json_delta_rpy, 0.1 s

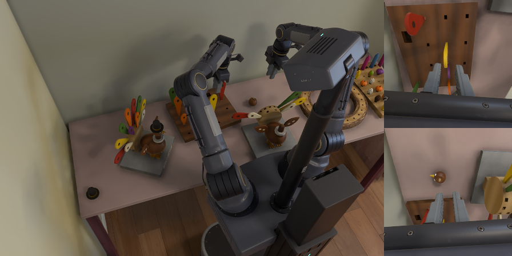R 481 -258 212, 1 14 -99, -100 1 -1, 16. L 526 -11 193, -3 11 -99, -99 14 5, 24. Base. Camera -413 538 1318, 55 -25 -79, -42 -91 0

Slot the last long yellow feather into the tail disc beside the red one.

{"left": {"position": {"x": 1.2, "y": 1.2, "z": -5.0}, "rotation": {"roll": 0.5, "pitch": 0.0, "yaw": -0.1}}}
